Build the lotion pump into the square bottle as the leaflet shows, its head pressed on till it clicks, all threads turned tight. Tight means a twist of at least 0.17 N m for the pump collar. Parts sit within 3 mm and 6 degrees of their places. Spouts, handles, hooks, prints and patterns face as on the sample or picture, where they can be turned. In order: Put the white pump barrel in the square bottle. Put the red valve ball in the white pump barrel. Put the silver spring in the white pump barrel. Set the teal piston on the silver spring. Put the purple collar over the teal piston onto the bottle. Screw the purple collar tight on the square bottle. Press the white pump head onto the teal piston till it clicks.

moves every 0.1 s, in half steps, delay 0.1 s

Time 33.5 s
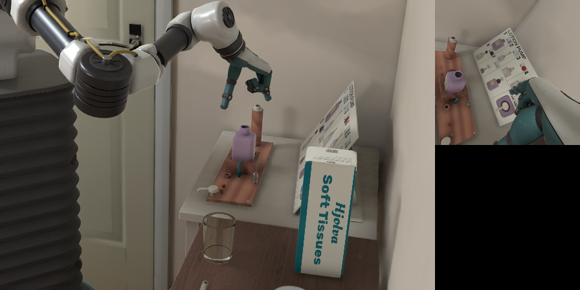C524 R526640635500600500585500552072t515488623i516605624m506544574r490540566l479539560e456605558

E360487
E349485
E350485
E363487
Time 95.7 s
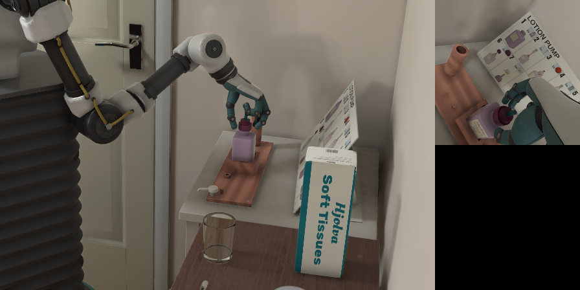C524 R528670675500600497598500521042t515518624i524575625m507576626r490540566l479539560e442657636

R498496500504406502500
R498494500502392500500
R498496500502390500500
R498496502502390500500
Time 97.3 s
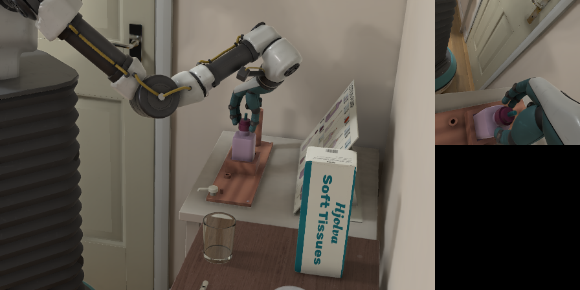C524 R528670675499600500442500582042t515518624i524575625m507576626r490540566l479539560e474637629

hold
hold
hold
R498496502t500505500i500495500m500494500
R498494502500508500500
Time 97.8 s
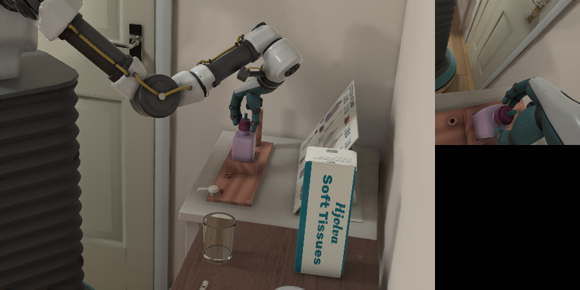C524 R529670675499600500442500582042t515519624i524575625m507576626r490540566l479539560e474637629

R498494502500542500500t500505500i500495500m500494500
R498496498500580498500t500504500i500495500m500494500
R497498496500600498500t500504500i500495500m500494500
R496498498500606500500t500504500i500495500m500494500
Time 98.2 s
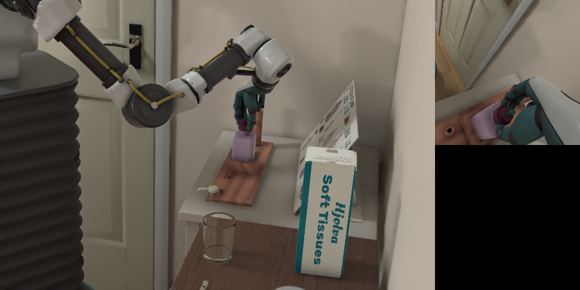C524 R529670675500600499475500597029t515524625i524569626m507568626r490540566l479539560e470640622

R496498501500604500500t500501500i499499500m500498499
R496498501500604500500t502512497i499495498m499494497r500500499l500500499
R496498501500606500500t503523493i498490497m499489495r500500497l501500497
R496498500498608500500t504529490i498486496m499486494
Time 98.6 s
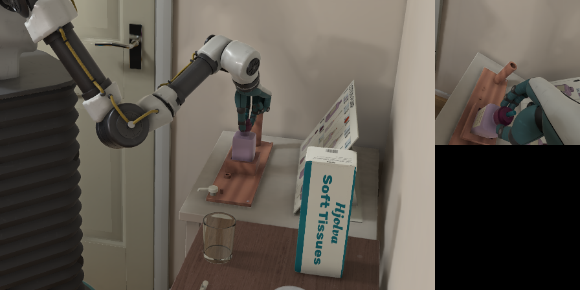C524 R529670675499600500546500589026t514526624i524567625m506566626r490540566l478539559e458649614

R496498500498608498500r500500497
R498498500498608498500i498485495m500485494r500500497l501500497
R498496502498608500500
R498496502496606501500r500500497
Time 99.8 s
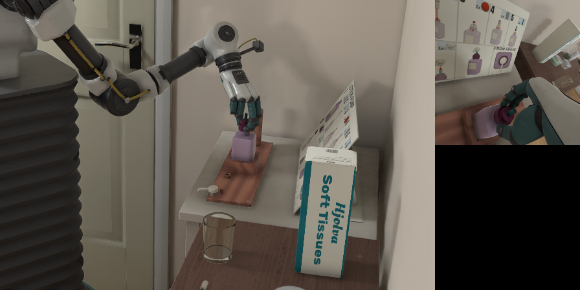C524 R528671675500600500545500411024t514527624i524566625m507566625r490541557l479540552e448647661

hold
Rr499501499l500501500
hold
Rt502515496i499493498m499492497
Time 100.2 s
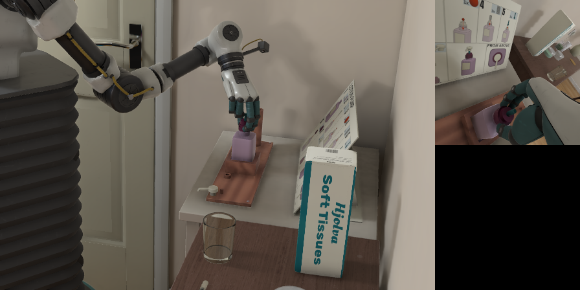C524 R528671675500600500541500409024t514527624i524566625m507566626r490542556l478542551e450645662

Rt499500500i500499500m500499500r501499500l500499500
Rt500498500i500502500m500502500
Rt500496500i500504500m500504500
Rt501492500i500510500m500510500r500499502l501500501
Ri499508500m500509500r500499504l501498503
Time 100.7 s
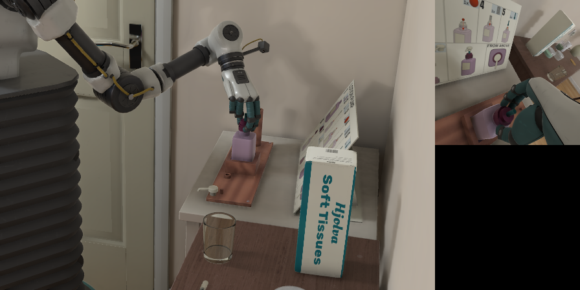C524 R528671675500600500541500409034t514521624i525571625m506571626r491541556l478541551e450645662

Rt501496500i499505500m500505500r499499507l501499505
Ri499500500
R496496501500478500500t500501500l500500502
R498496502500438500500r500500502l500500502
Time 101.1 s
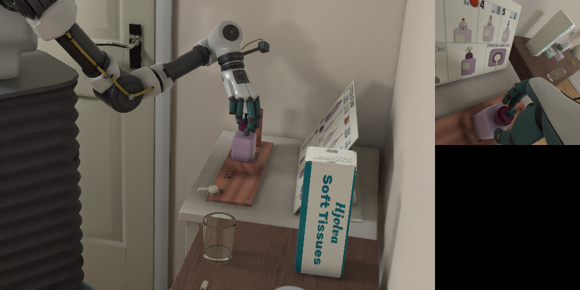C524 R528671675500600500542500409043t515517624i524575625m506576626r490540563l479540556e450645662

R496498500500408500500r500500502
R496498498500396500500r500500502l500500502
R498496498500394500500r500500502l500500502
R500496500500394500500
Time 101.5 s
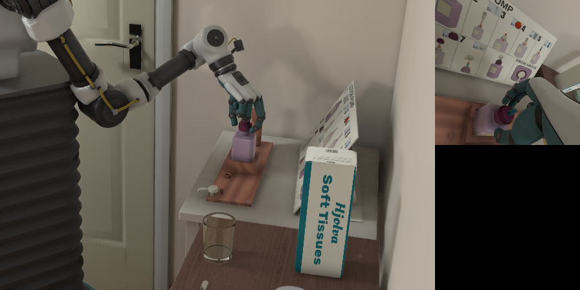C524 R528671675499600500591501459042t515518625i523575625m506576626r490540565l478539558e440654652

R500496500500394500500
R498496500502394498500
R498496500502394500500
R498498502502394500500
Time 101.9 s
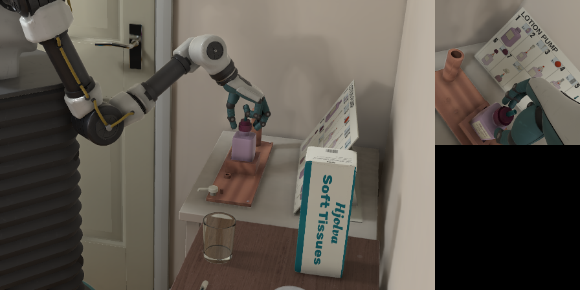C524 R529671675500600500597500523042t515518625i523575625m506576626r490540566l478539559e441657639

R498498502500394500500
R498496500500394500500
R498496500502394502500
R498496500502396502500
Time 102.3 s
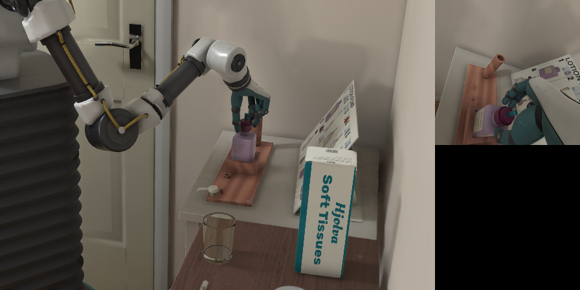C524 R529671675501600499556501583042t515518625i523575625m506576626r490540566l478539559e451653619

R498496500502396502500
R500496500502394502500
R500496500500394502500
R498494500500394500500
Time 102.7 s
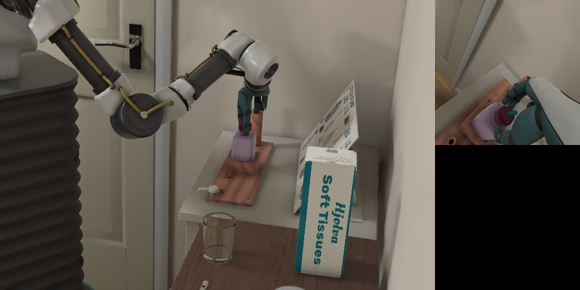C524 R529671675500600499477501597042t515518625i523575625m506576626r490540566l478539559e468642620

R496494501502416500500
R496494501502454502500
hold
hold
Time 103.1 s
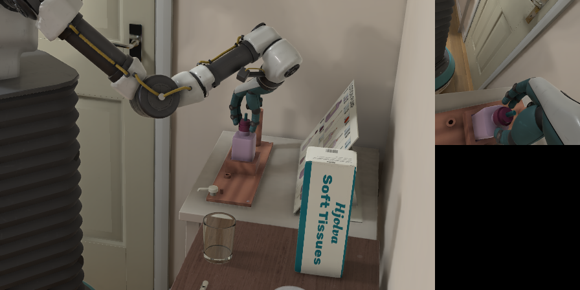C524 R528671676499600500442499582042t515518625i523575625m506576626r490540566l478539559e473637629

hold
hold
hold
Rt500505500i500495500m500494500
hold
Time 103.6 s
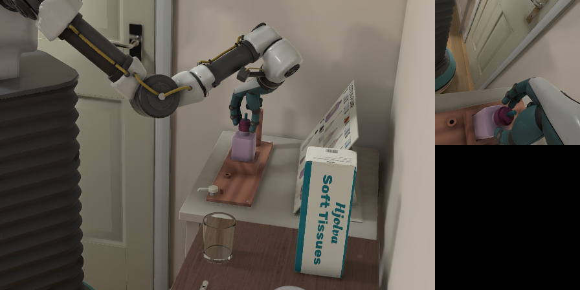C524 R528671675499600500443499582040t515519625i523574626m506574626r490540566l478539559e474637629

R498496500t500505500i500495500m500494500
Rt500505500i500495500m500494500
Rt500505500i500495500m500494500
Rt500500499i500494500m500494500
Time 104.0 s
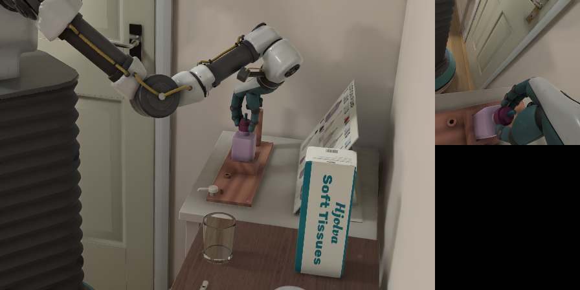C524 R529671675499600500443499582028t515524625i524567626m507566626r490540566l478539559e474637629

Rt500506498i500497499m500496498
Rt501517495i499493497m499492496r500500498l501500499
Rt503528492i498489496m499488494r500500497l501500497
Rt503529491i498487496m499487495
R498496500500522498500m500487495r500500497
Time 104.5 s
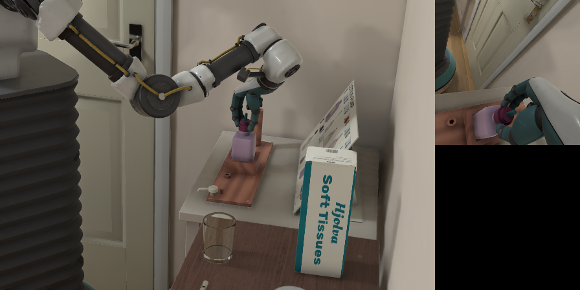C524 R529671675499600500443499582025t515526624i523567625m506565625r490540563l479540557e474637629

R498496500498560498500i498486496r500500497l501501498
R496496500498592498500l501501498
R496496500500604500500r500500497l500500498
R496498500500606500500l500500498
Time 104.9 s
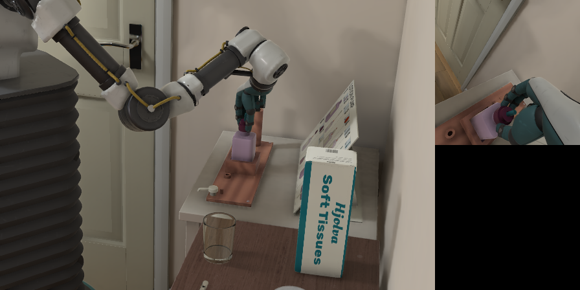C524 R529671675500600499484501599025t515526624i523567625m506565625r490540561l479540555e469642621

R498498500500606500500r500501497l500500498
R498498500500608498500
R496498500500606498500m499487494r500501498l500501498
R496498501498608498500
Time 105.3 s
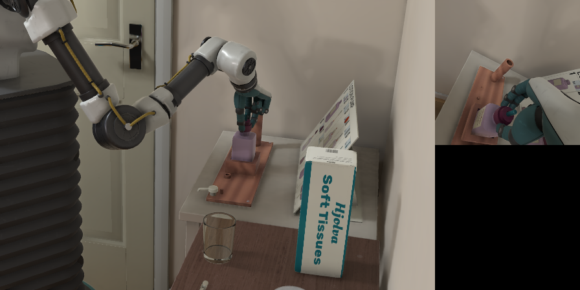C524 R529671675499600501562500579025t515526624i523567625m506565625r490541558l479541552e452653617

R498498502498606500500
R496496501498606500500r500501499l500501499
R496496500498608500500
R496498501496608500500
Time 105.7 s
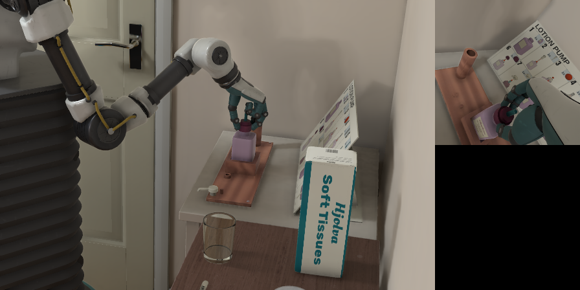C524 R528671675499600501599500516024t515526624i523567625m505565625r490542556l478542551e441657637

R496498501496608500500r499502499
R496496501498606500500
R498496502498606500500
R498496502498606502500
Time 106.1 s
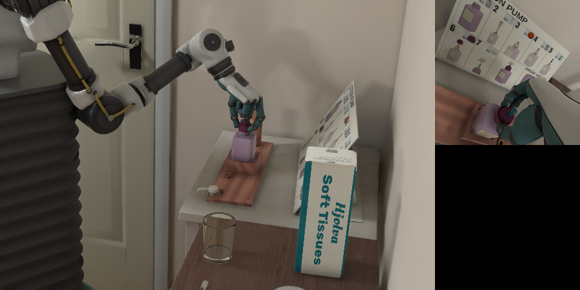C524 R528671675500600501588501453024t515526624i523567625m505565625r490543556l478542550e440655651

R496496503498606502500
R496496501498584500500
R496496501498546500500
hold
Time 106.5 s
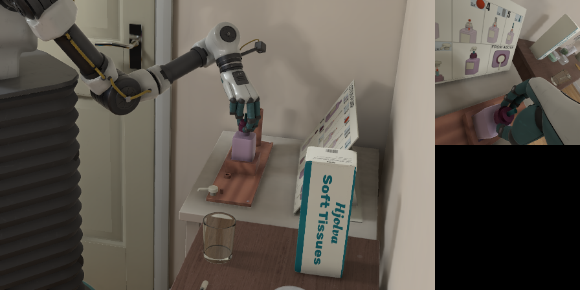C524 R528671675500600500543500410024t514526624i523566625m505565625r490543556l478542550e448646661

hold
hold
hold
hold
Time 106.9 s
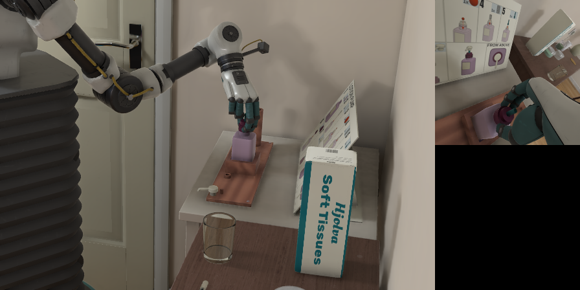C524 R528671675500600500541500409024t515526624i523567625m505565625r490543556l478542550e450645662

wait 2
Rt501514496i499493498m500494498
Rt500499500i500499500m500499500
Rt500498500i500502500m500502500
Rt500496500i500504500m500504500
Rt500492500i500508500m500509500r500499502l500499501
Rt500493500i500508500m500509500r501496504l501497503
Rt500496500i500504500m501505500r500499505l500498504
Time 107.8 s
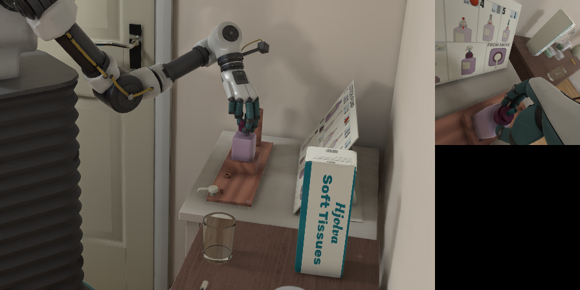C524 R528671675500600500541500409038t515520624i523573625m505572625r490543557l478542551e450645662

Rr500499503l501499506
R498496500500478500500t500501500r500500506l501499505
R498496500500438500500
R496496500500406500500r500500504l500500502
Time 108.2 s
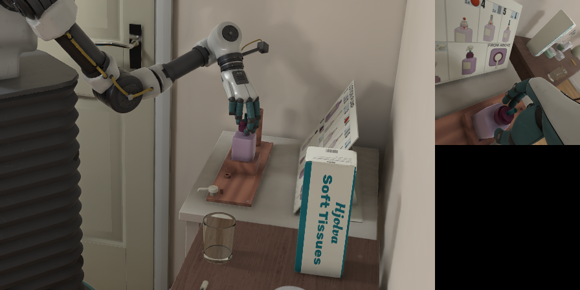C524 R528671675500600500545500411043t514518624i523576625m506575625r490541562l479539557e449646661

R496496500500396500500r500500502
R498496498500394500500l500500501
R500496498500394500500
R500496500500394500500
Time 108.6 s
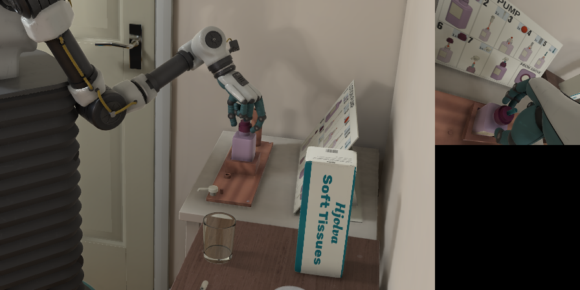C524 R528671675499600500591501459042t515518624i523576625m506575625r490540566l478539559e440654652

R498496502502396498500
R498498502502394500500
R498498500500392500500
R498496500500392500500
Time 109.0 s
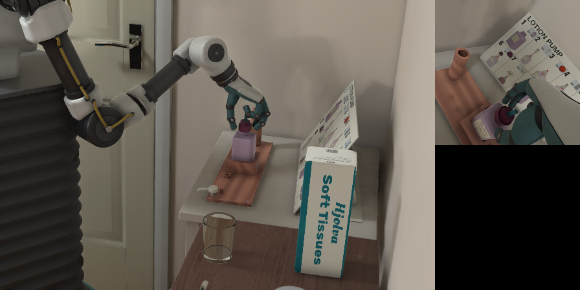C524 R528671675500600500595500531042t515518624i523576625m506575625r490540566l479539559e442657634

R498496500502394500500
R498496500502396502500
R498496500502396502500
R498496500502394502500
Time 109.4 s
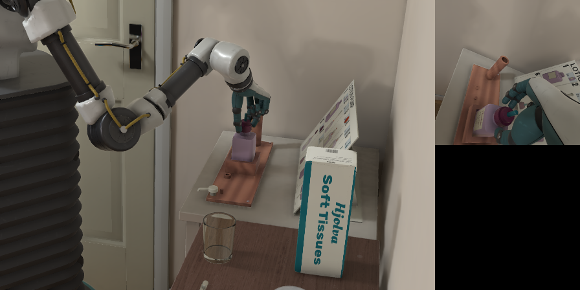C524 R528671675500600499549501587042t515518624i523576625m506575625r490540566l479539559e455651616

R498496500502394502500
R498496500500394502500
R498494502500394502500
R498494502502416500500
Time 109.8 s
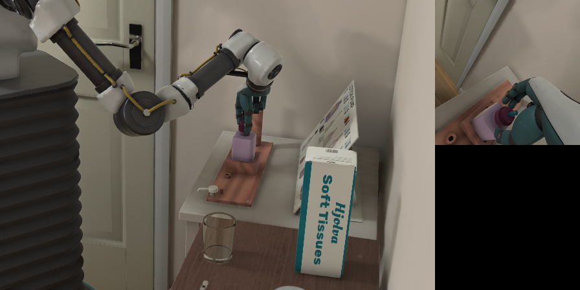C524 R528671675500600499468501595042t515518624i523576625m506575625r490540566l479539559e471640624

R498494502502456500500
R496496498500488500500
hold
hold
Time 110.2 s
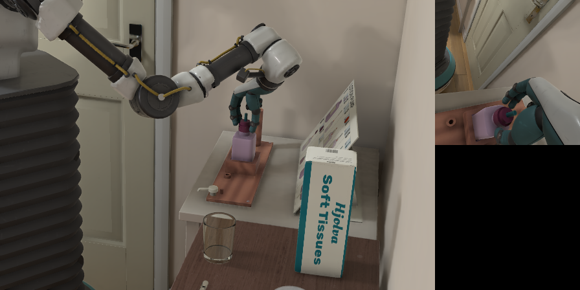C524 R528671675500600500442499582042t515518624i523576625m506575625r490540566l479539559e473637629

hold
hold
R498498502
hold
hold
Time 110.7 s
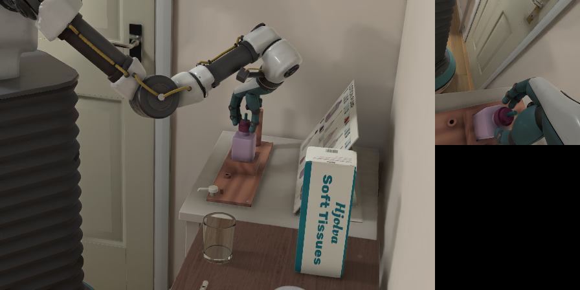C524 R528671675500600500443500582042t515518624i523576625m506575625r490540566l479539559e473637629

R498496500
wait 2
R498496500t500505500i500495500m500495500
hold
Ri500495500m500495500
R498496500t500504500i500495500m500495500
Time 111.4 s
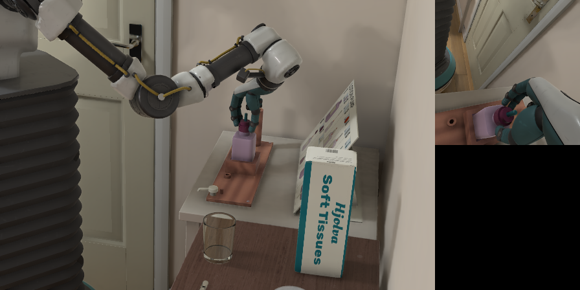C524 R528671675500600500443500582034t515522624i523571625m506571625r490540566l479539559e473637629

Rt500504500i500495500m500495500
Ri500495500m500495500
Rt501500500i500499500m500499500
R498496500t501510498i500495499m500495498r500500499l500500499
Rt502521494i499490497m499490496r500500497l501500498
Rt503529490i498486495m499487494l501500497
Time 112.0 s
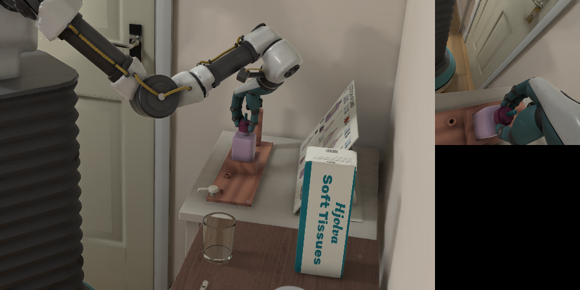C524 R529671675500600500443500582026t515525624i524567626m506566625r490540565l479539559e473637629

R498496500500522500500r500500497
R498496500498562500500i498485495m500486494r500500497l501501497
R498496500498592498500m500486495r500500497
R496496500500604498500r500500497l500500498
